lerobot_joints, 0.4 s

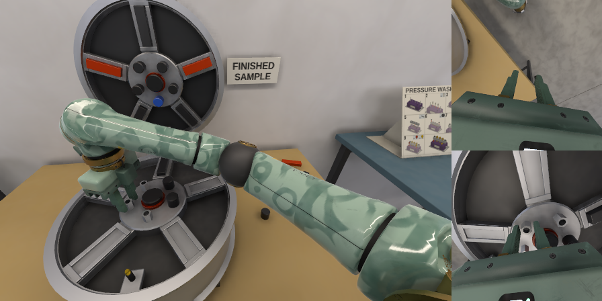R joints 92 1 -64 69 125 -142 -108, 556 13 184, -1 0 -100, 72 -69 -1, 28. L joints 155 85 -120 117 156 -137 101, 385 423 269, -1 0 -100, -28 96 0, 35. Torso joints 235. Base. Head -32 34. Camera 187 -46 527, 71 -44 -56, -52 -85 0
{"right_j1.pos": 91.7, "right_j2.pos": 0.7, "right_j3.pos": -64.2, "right_j4.pos": 69.4, "right_j5.pos": 125.3, "right_j6.pos": -141.5, "right_j7.pos": -108.1, "right_grip.pos": 26, "left_j1.pos": 154.7, "left_j2.pos": 84.8, "left_j3.pos": -120.4, "left_j4.pos": 117.4, "left_j5.pos": 156.1, "left_j6.pos": -137.0, "left_j7.pos": 101.3, "left_grip.pos": 32, "t1.pos": 235.0, "forward.pos": 0.0, "left.pos": 0.0, "turn_left.pos": 0.0, "pan.pos": -31.7, "tilt.pos": 34.0}

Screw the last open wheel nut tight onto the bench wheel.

{"right_j1.pos": 91.3, "right_j2.pos": 0.8, "right_j3.pos": -63.8, "right_j4.pos": 70.0, "right_j5.pos": 124.7, "right_j6.pos": -141.7, "right_j7.pos": -110.1, "right_grip.pos": 0, "left_j1.pos": 154.7, "left_j2.pos": 84.8, "left_j3.pos": -120.4, "left_j4.pos": 117.4, "left_j5.pos": 156.1, "left_j6.pos": -136.9, "left_j7.pos": 101.4, "left_grip.pos": 32, "t1.pos": 235.1, "forward.pos": 0.0, "left.pos": 0.0, "turn_left.pos": 0.0, "pan.pos": -31.6, "tilt.pos": 34.0}
